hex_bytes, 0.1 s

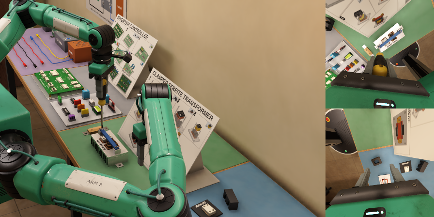R 8 742 1020, -1 100 1, 86 1 50, 60. L -177 701 1348, -1 100 1, -31 0 -95, 31. Camera 922, 3 49 87, 100 -6 0

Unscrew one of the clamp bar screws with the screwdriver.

7FF80080080080080073E8067FC8008017FC557FFF
